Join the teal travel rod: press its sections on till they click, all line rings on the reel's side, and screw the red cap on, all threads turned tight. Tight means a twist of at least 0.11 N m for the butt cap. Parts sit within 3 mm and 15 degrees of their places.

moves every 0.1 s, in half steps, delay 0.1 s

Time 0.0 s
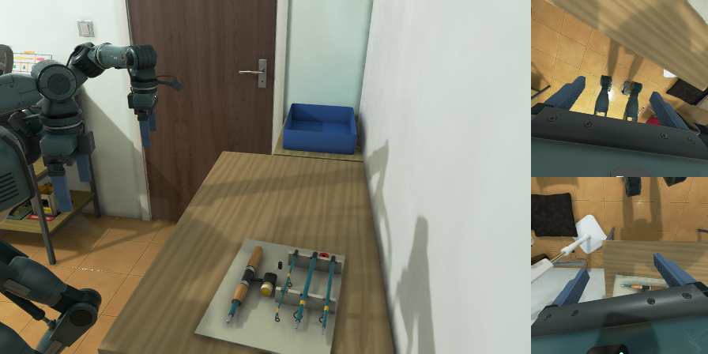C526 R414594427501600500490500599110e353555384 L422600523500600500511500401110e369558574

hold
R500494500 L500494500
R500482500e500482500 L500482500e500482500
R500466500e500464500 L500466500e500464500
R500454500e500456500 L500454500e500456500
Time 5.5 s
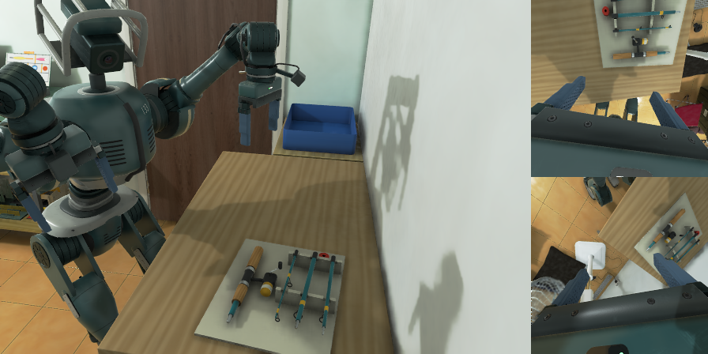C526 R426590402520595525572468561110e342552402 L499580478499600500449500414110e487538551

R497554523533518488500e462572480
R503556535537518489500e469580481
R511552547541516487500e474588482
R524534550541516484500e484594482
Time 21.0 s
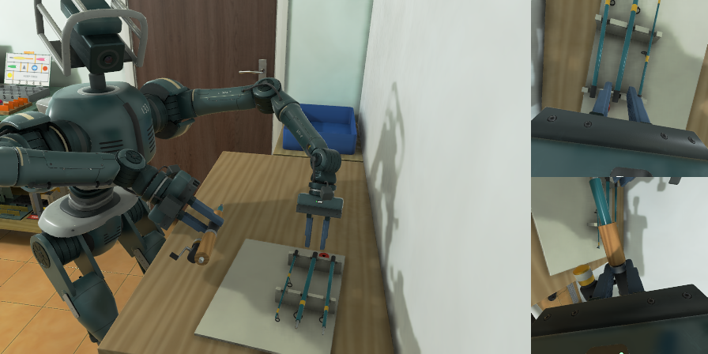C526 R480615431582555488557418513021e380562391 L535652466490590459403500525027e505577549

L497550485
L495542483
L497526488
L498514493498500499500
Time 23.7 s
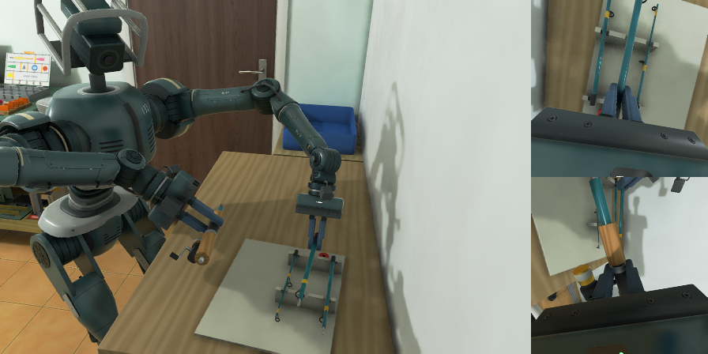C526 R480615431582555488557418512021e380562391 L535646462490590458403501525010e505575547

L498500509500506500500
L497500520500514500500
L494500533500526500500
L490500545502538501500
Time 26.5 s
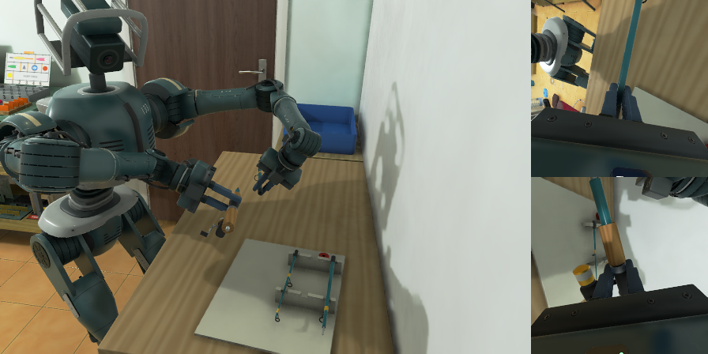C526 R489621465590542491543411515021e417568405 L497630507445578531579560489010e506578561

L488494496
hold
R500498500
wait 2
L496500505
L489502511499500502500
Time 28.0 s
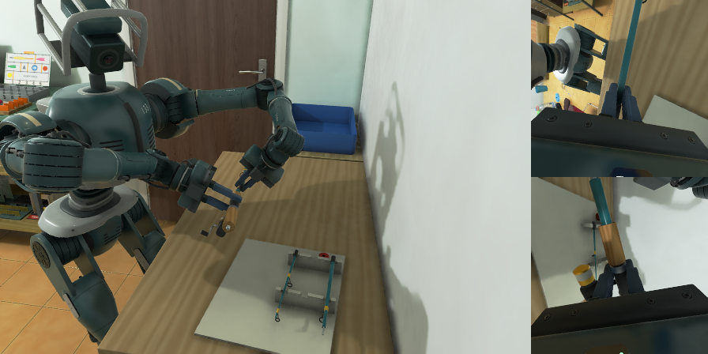C526 R489620466590542491543411516021e417568405 L484630511442575531576564487010e506579567

L491500498
hold
hold
hold
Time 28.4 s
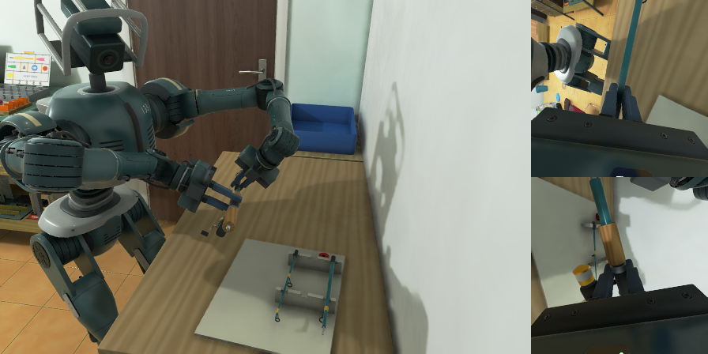C526 R489620466590542491543411516021e417568405 L483630511442575531576564487010e506579567

L503498500
L504498498
L504496495
L503494492
L505494494
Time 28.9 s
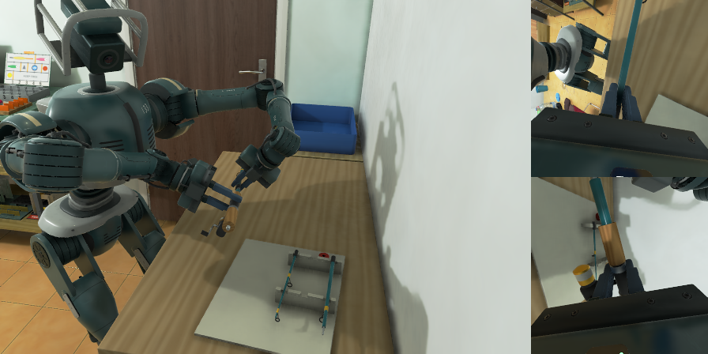C526 R489620466590542491543411516021e417568405 L483629510442575531576564487010e506579566

L505494494
L505494494
L506494492
L505496491
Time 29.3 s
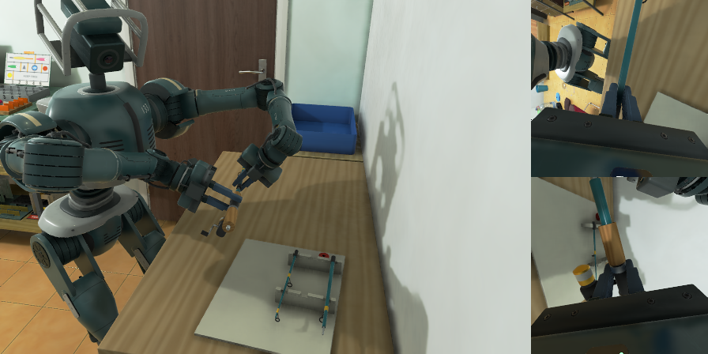C526 R489620465590542491543411515021e417568405 L485628509442575532576564487010e507579565

L500498490
L497498490
L497498490
L500498490
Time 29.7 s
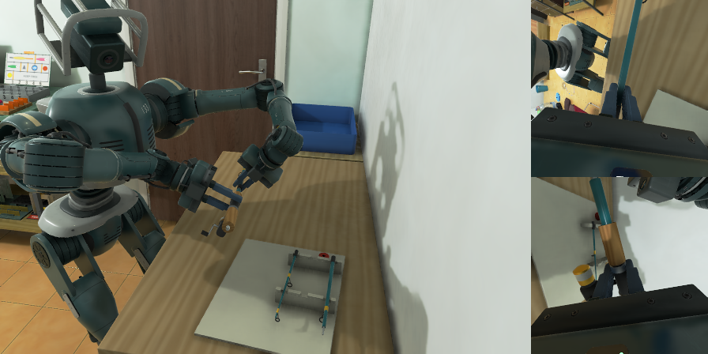C526 R489620466590542491543411515021e417568405 L485628507442575532576564487010e507579563

L500498490
L500498490
L499498492
L499498492
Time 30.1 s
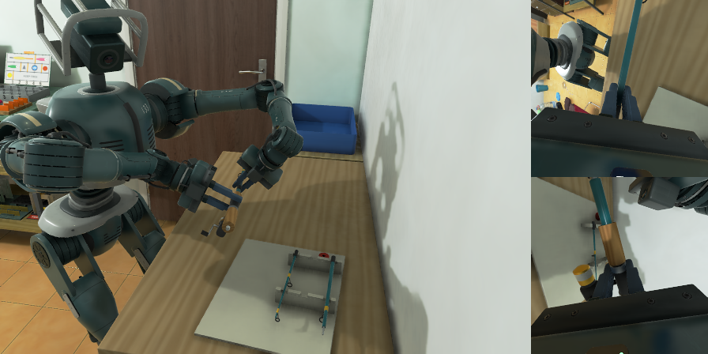C526 R489620466590542491543411515021e417568405 L484627505442575531576564487010e507579561

L500498490
L500498487
L500496487e499494489
R499498502500500500500 L499500502e500500503
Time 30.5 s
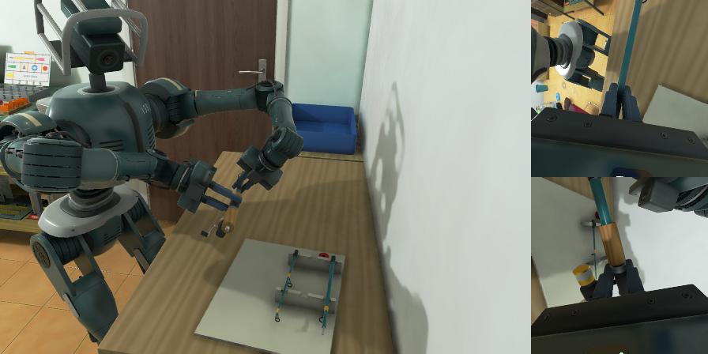C526 R489620464590542490543411516021e417568405 L485627503442575532576564488010e506578559

hold
hold
hold
hold
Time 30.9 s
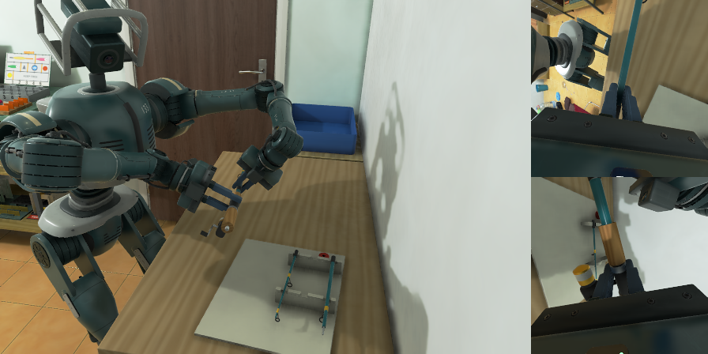C526 R489620465590542490543411515021e417567405 L484627504442575531576564487010e507579560

L500498500
L498498499
R501500506 L499498494
R500502510 L499498489
R499502517 L500496484
R500502523 L496494479
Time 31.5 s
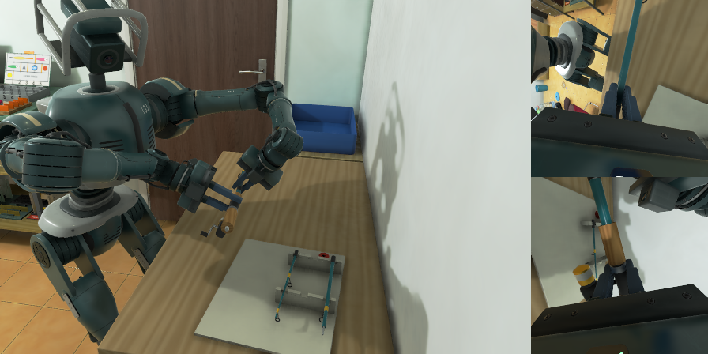C526 R489621464590542489543411515021e417568405 L485628503442575532576564488010e507579559

R499504530 L494492475496498502500
R500504536 L495492471
R500504538 L495490468
R499504543 L496490466
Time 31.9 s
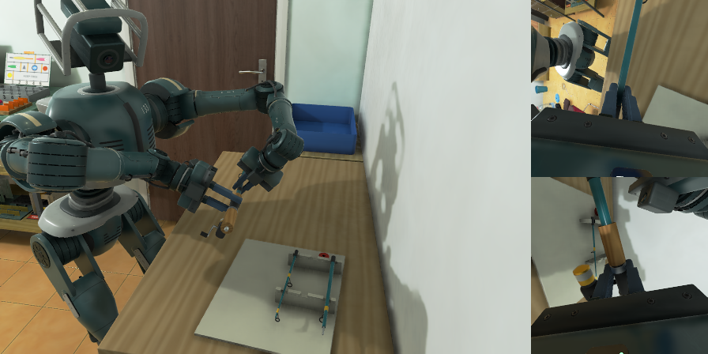C526 R489621464590542486544411515021e419568406 L485628503442574533575564488011e507579558

hold
L495490471
R497502539 L495492478
R496500530 L495494483
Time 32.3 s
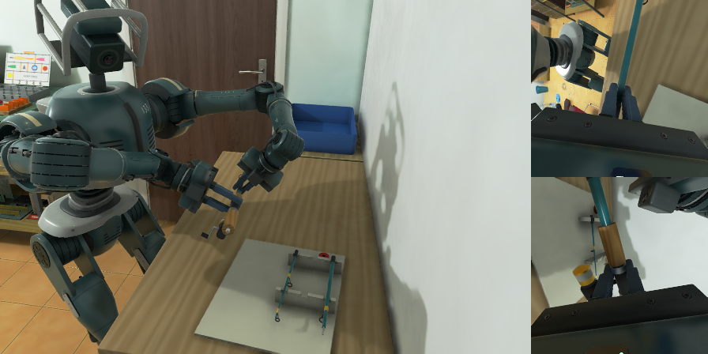C526 R489621464590542485544411515021e419568407 L485628503442574534575565488010e507579558

R497498520 L497494490
R496498515 L498496496
R496498512
L501498496
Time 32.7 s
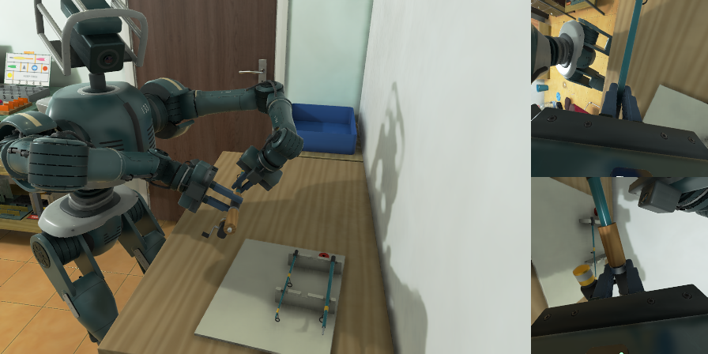C526 R489621465590542487543411516021e418568406 L484627503441574532575565488010e507579559

hold
hold
L502498494497500500530
R497500510
L501500498
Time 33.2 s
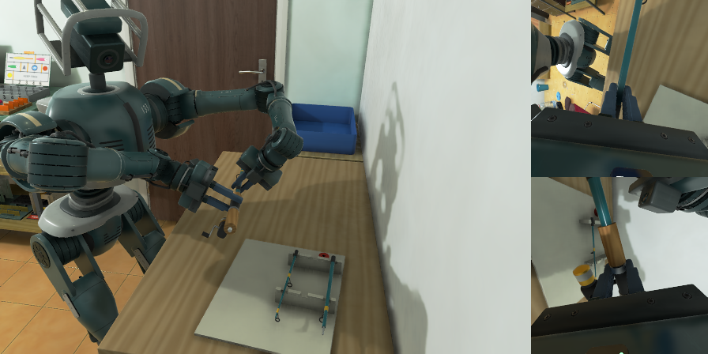C526 R489621466590542489543411515021e418568406 L484627503441574531575565488020e507579559

hold
hold
L500500500
L501498498
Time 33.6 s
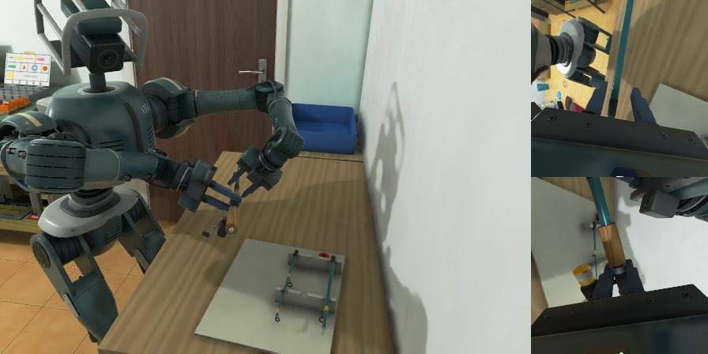C526 R489621466590542490543411515021e418568405 L484627503441575531575565488040e507579559

L505494497
L509488495500500500490
L517478491
L526468487501498498500
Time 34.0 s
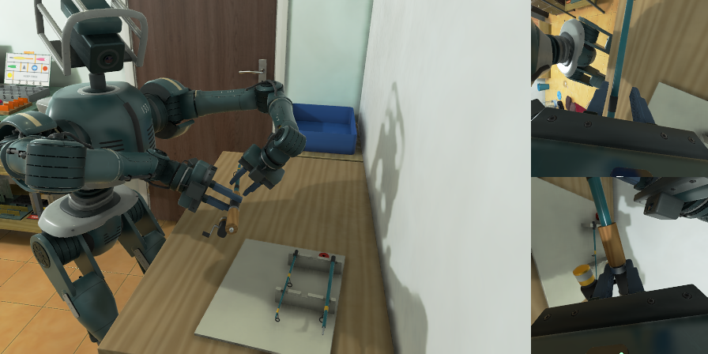C526 R489621466590542490543411515021e418568405 L487623501441575531575565488030e506578558

R500498497 L534464483502490494500
R499496492 L539464483503482490500
R496494479 L541470484506470487500
R496492466499502502500 L542478485509460482500
